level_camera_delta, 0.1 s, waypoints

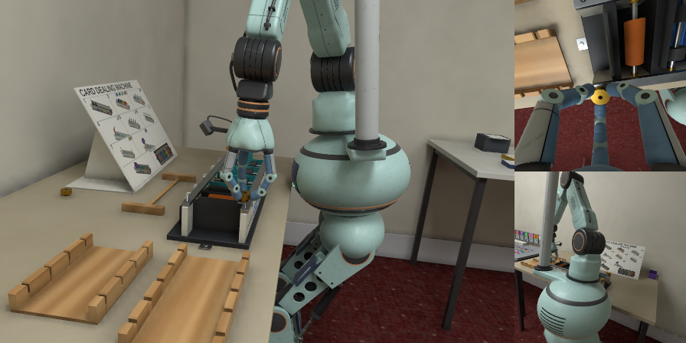R -7 253 721, -3 100 0, 73 3 68, 20, tips 0 -17 146, 15 9 146, -16 10 145. Base. Camera 368, 2 28 96, 100 -7 0

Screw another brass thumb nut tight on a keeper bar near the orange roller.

R501501499499500500485t499511495i486493492m516492491 B500500500
